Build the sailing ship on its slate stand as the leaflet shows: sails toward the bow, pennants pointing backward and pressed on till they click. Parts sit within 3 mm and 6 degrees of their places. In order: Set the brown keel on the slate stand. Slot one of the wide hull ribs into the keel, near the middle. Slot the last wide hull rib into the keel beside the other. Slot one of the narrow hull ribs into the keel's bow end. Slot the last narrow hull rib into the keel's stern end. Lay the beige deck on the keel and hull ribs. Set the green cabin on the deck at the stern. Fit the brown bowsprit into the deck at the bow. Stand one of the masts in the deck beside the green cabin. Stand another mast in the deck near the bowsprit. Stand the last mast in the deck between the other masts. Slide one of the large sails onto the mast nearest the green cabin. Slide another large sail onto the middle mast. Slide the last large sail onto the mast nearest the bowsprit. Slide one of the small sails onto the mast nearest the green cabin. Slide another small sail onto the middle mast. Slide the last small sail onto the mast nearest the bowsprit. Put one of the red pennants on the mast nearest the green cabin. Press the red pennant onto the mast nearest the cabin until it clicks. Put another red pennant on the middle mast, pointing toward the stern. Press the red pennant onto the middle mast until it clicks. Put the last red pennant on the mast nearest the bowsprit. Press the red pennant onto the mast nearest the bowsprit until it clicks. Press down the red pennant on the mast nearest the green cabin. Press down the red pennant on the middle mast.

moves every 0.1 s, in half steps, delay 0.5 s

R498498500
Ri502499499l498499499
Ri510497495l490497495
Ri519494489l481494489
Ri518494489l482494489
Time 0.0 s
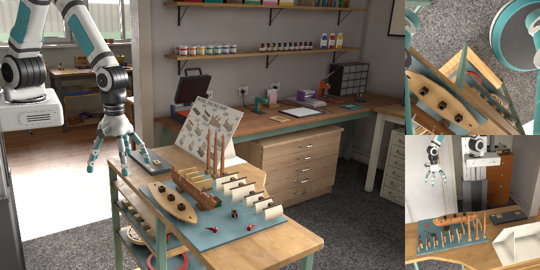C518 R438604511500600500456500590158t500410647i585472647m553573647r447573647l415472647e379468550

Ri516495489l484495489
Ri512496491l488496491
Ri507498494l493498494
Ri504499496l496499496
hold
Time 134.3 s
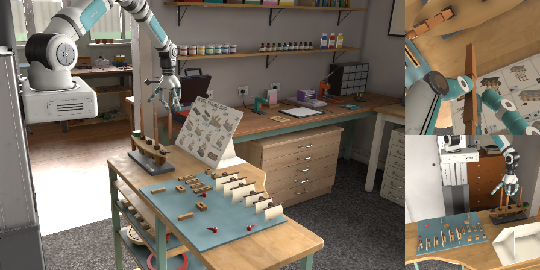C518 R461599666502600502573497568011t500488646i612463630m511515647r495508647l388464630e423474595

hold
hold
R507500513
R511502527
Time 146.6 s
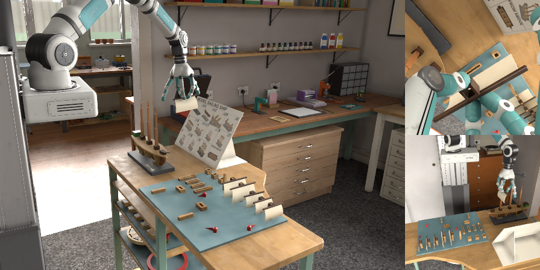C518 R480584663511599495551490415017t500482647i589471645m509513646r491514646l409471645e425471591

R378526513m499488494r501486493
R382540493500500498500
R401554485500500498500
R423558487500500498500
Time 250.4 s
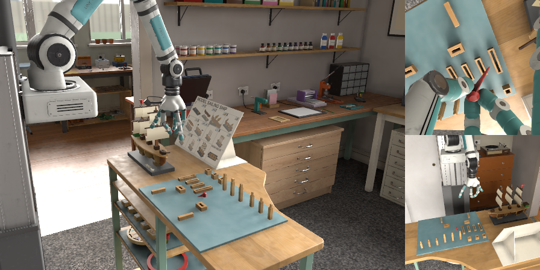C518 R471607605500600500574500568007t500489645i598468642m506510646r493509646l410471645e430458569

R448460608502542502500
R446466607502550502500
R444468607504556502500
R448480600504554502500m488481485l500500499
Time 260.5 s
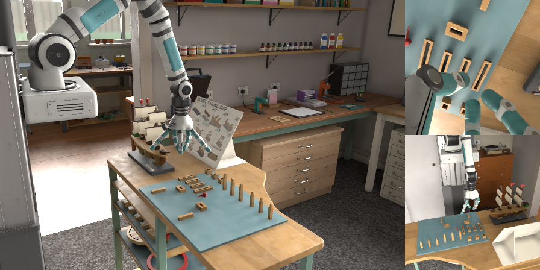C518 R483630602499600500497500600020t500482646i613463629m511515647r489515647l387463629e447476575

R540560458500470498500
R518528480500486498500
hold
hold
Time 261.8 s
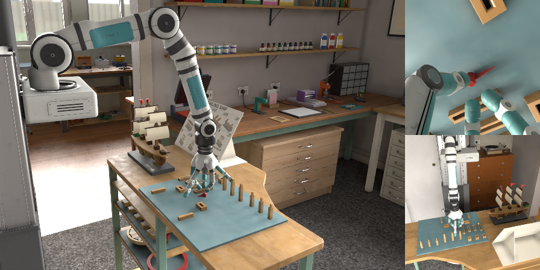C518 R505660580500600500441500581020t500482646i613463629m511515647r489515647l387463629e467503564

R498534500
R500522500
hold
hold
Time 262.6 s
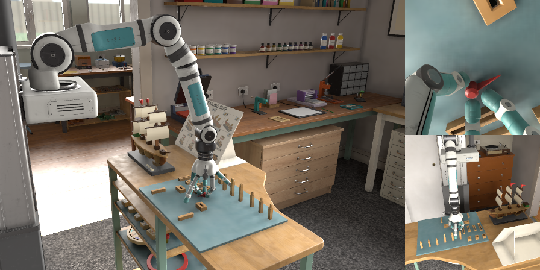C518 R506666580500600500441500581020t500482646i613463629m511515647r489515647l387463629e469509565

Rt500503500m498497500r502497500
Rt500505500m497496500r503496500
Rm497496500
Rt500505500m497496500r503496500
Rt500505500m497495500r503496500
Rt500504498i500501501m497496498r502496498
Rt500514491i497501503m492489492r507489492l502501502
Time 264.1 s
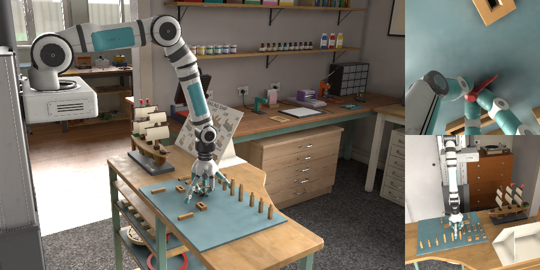C518 R505665580500600500441500581007t500488646i608465633m506509646r493510646l391465633e468509565

R434400542500538502500t500523483i493502504m488483486r512481485l501500501
R435404552500542502500
R436408562500546502500
R439414573502548502500i496501502
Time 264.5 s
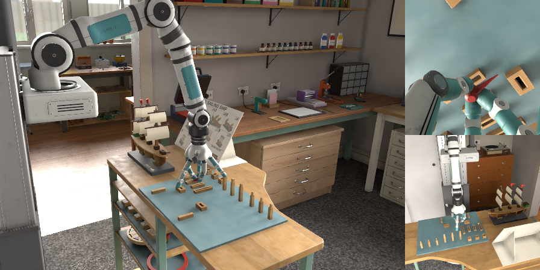C518 R497649585500600500454500589007t500488646i602467638m506509646r493510646l398467639e462492567

R442422583502550502500
R445428591502554502500
R449432598500556502500i498501501m489483486
R450436600502556502500
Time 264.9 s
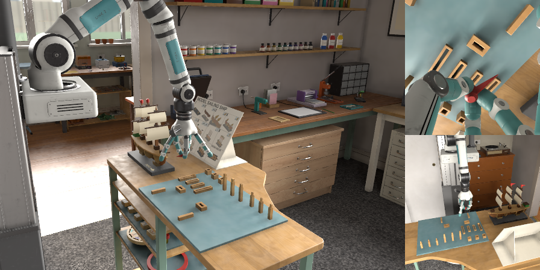C518 R481625596500600500485500599007t500488645i593469643m506509646r493510646l400468640e443469571

R450436602502556502500
R450436600502556502500
R450436600502554502500
R453444596502552502500
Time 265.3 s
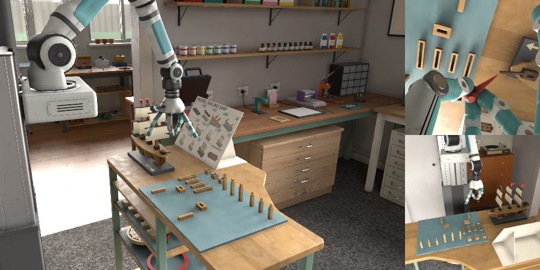C518 R471611612500600500518500598007t500488645i591470645m506509646r493510646l400468640e432461574

R455456588502550502500
R466472563502538502500
R483486529
Rr511481485
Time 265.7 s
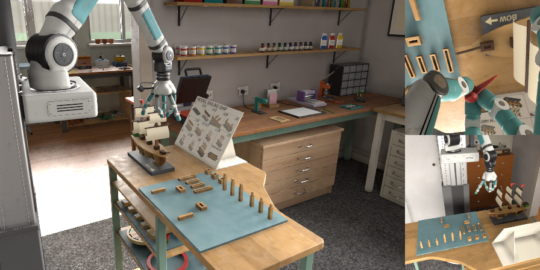C518 R460597633500600500556500583007t500488645i590471645m506509645r493510646l400468640e421458578

R500496496500500500500t500521485i499501500m490485488r509482487l501500500
Rt500516490m493488492r507486491
Rr507486491l502501501
R498504496502506500500t500517489l504502502
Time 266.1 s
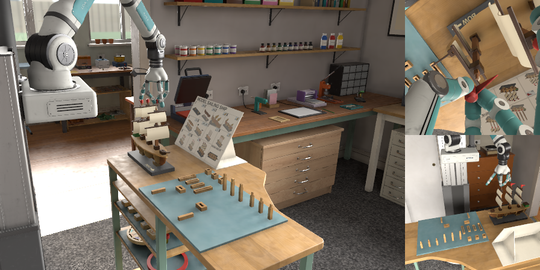C518 R450588653499600501582500557007t500488645i590471645m506509645r493510646l400468640e415459583

R498512496506520501500l505502503
R498518496506522501500
R498518496504514498500l505501502
R498516496
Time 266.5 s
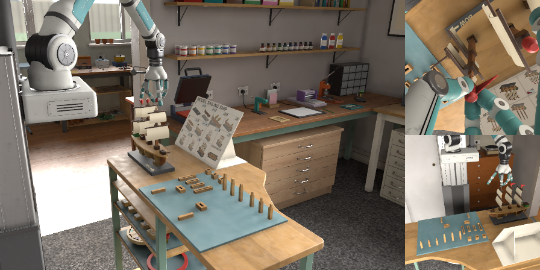C518 R451587653499600501582500557007t500488646i588471645m506509645r493510646l402468641e415459583

R498514498500502500500m493489492l503501501
R498508498l502501501
R498502496
hold
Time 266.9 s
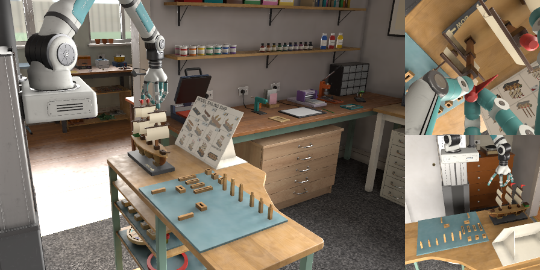C518 R450590653499600504588499548007t500488646i588472645m506509646r493510646l406470643e415459583

hold
hold
hold
hold
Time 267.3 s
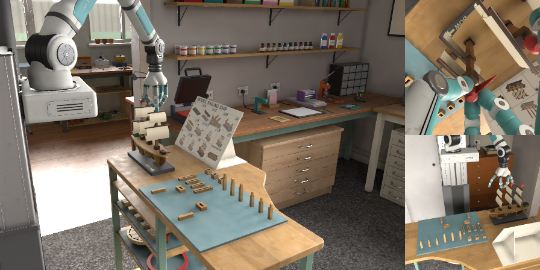C518 R450593653500600504589499546007t500488646i588472645m506509646r493510646l410471645e416460585

hold
R498498496
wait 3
R500502496
R500504496502498502500
hold
R498500498
hold
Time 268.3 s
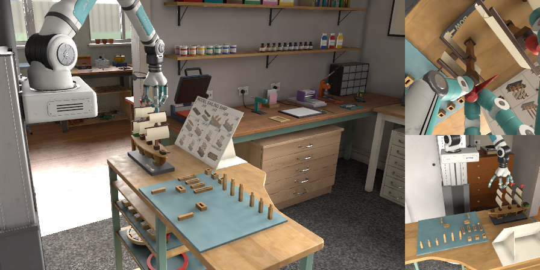C518 R450593653500600504589499546007t500488646i588472645m506509646r493510646l411471645e416460584

hold
hold
Rt500509495m497494497r504492496
Rt500499500m500499500r500499500
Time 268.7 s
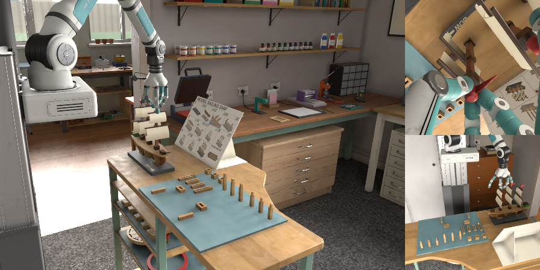C518 R450594653498600505588499547007t500488646i588472645m506509646r493510646l411471645e416461585

Rm500501500r500501500
Rm500501500r500501500
Rt500500499m500501499r499501499
Rt500499499i502499499m501501499r499501499l498499499
Rm501502499r499501499
Rt500499500r499501500
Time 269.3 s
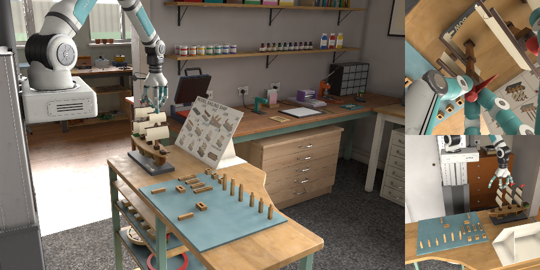C518 R450594653499600505588499547009t500486646i588472645m507509646r492510646l411471645e416461585

R498486496498500498500
R499464494492500497500i510497495m501501501l491497495
R498458496492500497500t500499501i516495491m502501501r499501501l485495491
Ri515495490m502501501l485495490
R500494496i512496491m501501501l488496491
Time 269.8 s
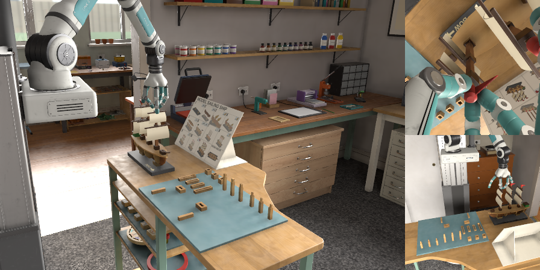C518 R450594653498600505588499547013t500485646i590471645m508511645r491512646l410471645e416461585

Ri508497493l491497493
Ri506498495l494498495
Rt500504500i504498496m498498500r502498500l496499496
Rt500505500m497496500r503496500
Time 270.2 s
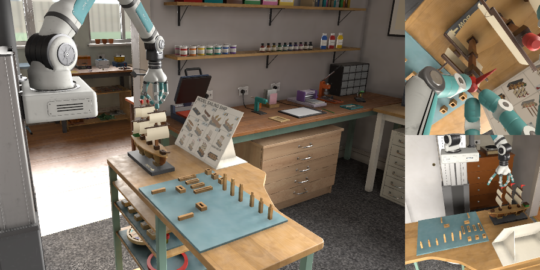C518 R450589652500600501588500547015t500484646i598468641m509512646r491513646l402468641e415459583

Rt500505500m497496500
Rt500505500m497495500r503496500
Rt500505500m496495500r503496500
Rt500505500m496495500r503496500
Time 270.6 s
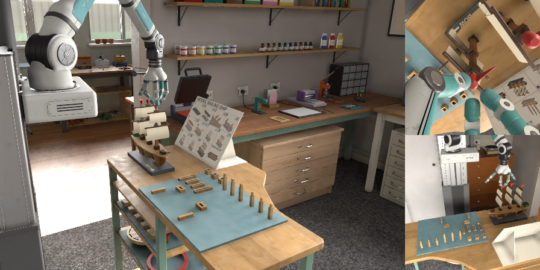C518 R450589652500600500588500547017t500483647i610464631m510513647r490513646l389464631e415459583

Rt500505500m495494501r504495501
Rt500501499r505495501
R498500496t500508495i498501502m492491495r507493494l501500501
R498506496t500518489i496502504m486483489r512486487l503501503
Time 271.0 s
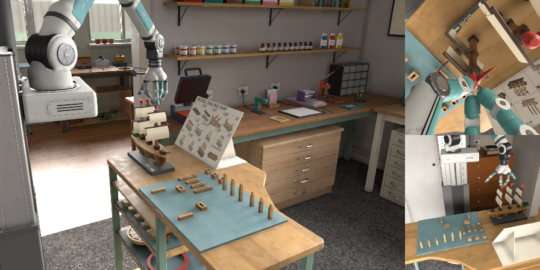C518 R450589652500600500588500547007t500489647i613463629m507510647r493510647l388463629e415459583

R498510496t500520487i494502505m485482487r513486485l506502505
R500512496t500513493i494502505m489488492r510491492l506502505
R500516496t500505497i494502505m493494496r506496496l506502505
R498518496i494502505l506502505
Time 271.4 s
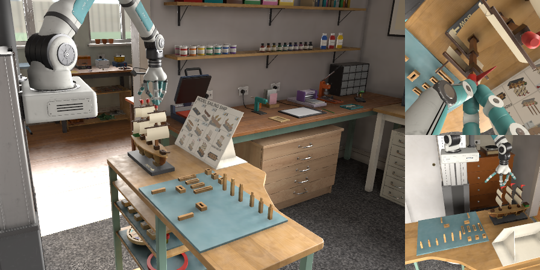C518 R450589652500600500588500547001t500493647i613463629m506506650r493506650l387463629e415459583

R496524496i494502504
R498528496i496501503l504501503
R498530496i501500500l500500501
Ri503499498l498499499
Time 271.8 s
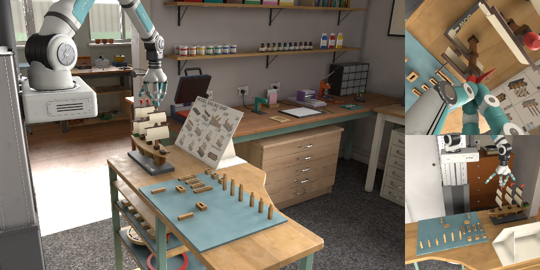C518 R450590652500600501588500547000t500496646i608465633m506504650r494505647l392465633e415459584

R497524492i503499497l497499498
R497514492t500505498i505499496l495499496
R499504492
R499494494
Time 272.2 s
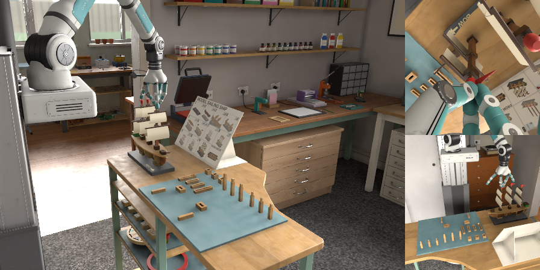C518 R451591653501600501588499547000t500496646i601467638m506505651r493506648l398467638e415460585

R501486494
R499478494i502499498
R498478496i501499499m492492495
Rt500507496m492491494r507493495
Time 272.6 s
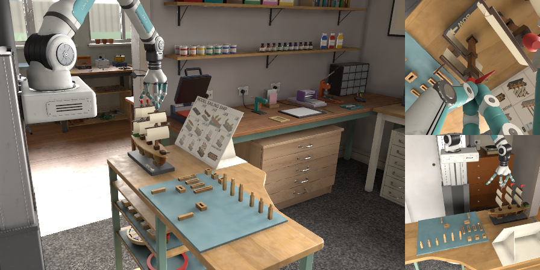C518 R450591652501600501588499547000t500496646i602467638m506505651r493506648l396466637e415460584

Rt500508495i500500499m491491494r508493494l501500500
Rt500509495i499500500m490490494r508492494
Rt500510494i499500501m490489493r509491493
Rt500507495i501500500m491491494r507493494
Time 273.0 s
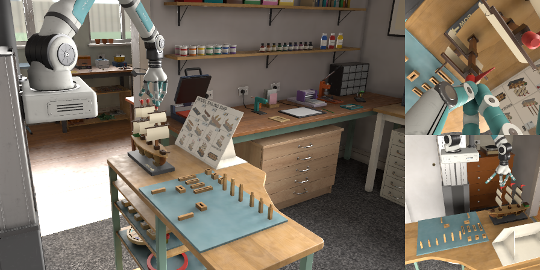C518 R450589652500600500588500547000t500495647i608465634m506505651r493506648l392465633e415459583

Rt500498498i502499498m499501499r503500497l494498495
Rt500488500i504499496m503507497r497508499
Rt500486500m505511498r495511500
Ri502499498m505512498r496509500
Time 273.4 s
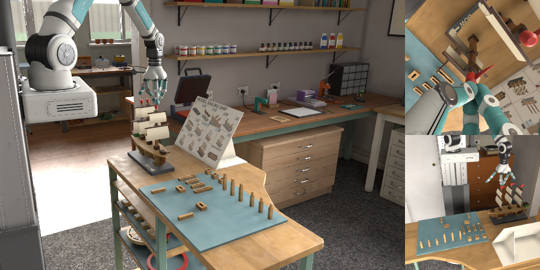C518 R450587652500600500588500547000t500496646i607465634m506505651r493506648l394466636e414458583

Ri502499498m505509498l496499496
Rt500499500
Rl496499496
R500504496l498499498
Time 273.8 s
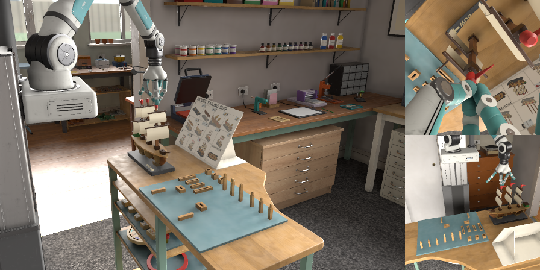C518 R450587652500600500588500547001t500492646i607465634m506504651r493507646l393466635e414458583

R501518494
R501526494
R501528494l496499496
R498522496
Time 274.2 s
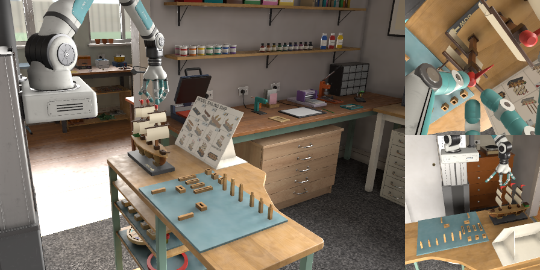C518 R450587652500600500588500547021t500481646i607465635m510515647r489515646l391465633e414458583

hold
Rr500499500
hold
hold
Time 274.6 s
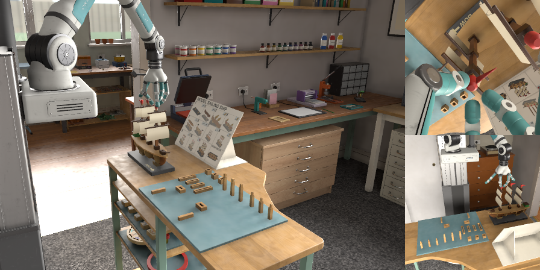C518 R451591652500600500588500547022t500481646i607465635m511515646r489515646l391465633e415460584

Rt500503500i506498495m498497500r502498500
Rt500504500m497496500r503497500
Rt500504500r503496500
Rt500504500m497496500r503496500
